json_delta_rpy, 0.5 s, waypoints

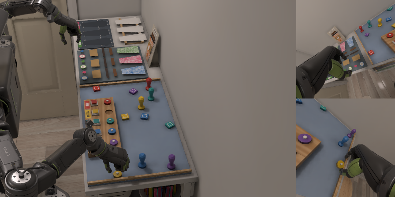R 455 -279 852, 1 0 -100, 100 1 1, 26, tips 15 18 125, 15 76 126, 6 43 74, -10 41 66, -22 39 59. L 323 384 1029, 0 -1 -100, -99 -13 0, 26, tips 15 -18 125, 15 -76 126, 6 -43 74, -10 -40 66, -22 -39 59. Base. Camera 368 -1354 2046, 14 77 -62, 98 -17 1

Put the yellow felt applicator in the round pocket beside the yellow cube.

{"right": {"position": {"x": -0.2, "y": 2.5, "z": -21.3}, "rotation": {"roll": -0.4, "pitch": 0.2, "yaw": 0.0}, "thumb": {"thumb_x": -0.1, "thumb_y": 0.2, "thumb_z": 0.0}, "index": {"index_x": 0.0, "index_y": 0.3, "index_z": -0.4}, "middle": {"middle_x": 0.0, "middle_y": 0.1, "middle_z": -0.2}, "ring": {"ring_x": 0.0, "ring_y": 0.0, "ring_z": -0.2}, "little": {"little_x": 0.3, "little_y": 0.1, "little_z": -0.5}}, "left": {"position": {"x": -0.2, "y": -0.3, "z": 0.1}, "grip": 0.28, "thumb": {"thumb_x": 0.0, "thumb_y": 0.7, "thumb_z": -0.1}, "index": {"index_x": 0.0, "index_y": 0.2, "index_z": 0.0}, "middle": {"middle_x": 0.0, "middle_y": -0.1, "middle_z": 0.2}, "ring": {"ring_x": -0.1, "ring_y": 0.2, "ring_z": -0.4}, "little": {"little_x": 0.2, "little_y": 0.0, "little_z": 0.0}}, "base": {"forward": -0.1, "left": -0.1, "turn_left": 0.0}}
